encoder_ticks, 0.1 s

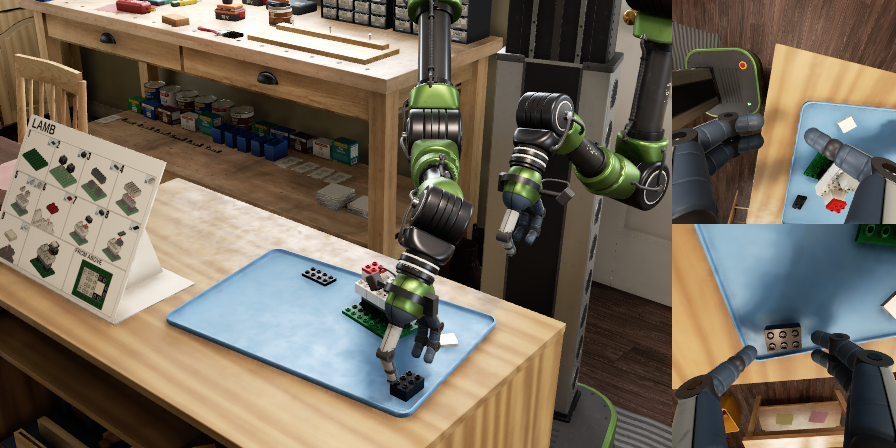R joints -22 40 57 -25 -65 -139, 719 -4 57, 0 0 -100, -97 25 0, 59, tips 0 -39 145, 12 37 146, -12 38 146. L joints -27 -4 134 -13 -92 -165, 420 75 132, 0 0 -100, 99 -12 0, 39, tips 0 29 130, 12 -27 131, -12 -27 131. Torso joints 619. Base. Camera 1760 396 827, -81 -40 -43, -45 90 -1
1793,2505,2694,1763,1306,465,59,0,-39,145,12,37,146,-12,38,146,1739,2008,3570,1904,1003,174,39,0,29,130,12,-27,131,-12,-27,131,619,0,0,2048

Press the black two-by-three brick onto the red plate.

1794,2502,2690,1761,1314,468,59,0,-38,145,12,38,146,-12,38,146,1739,2008,3570,1904,1003,174,39,0,29,130,12,-27,131,-12,-27,131,619,0,0,2048
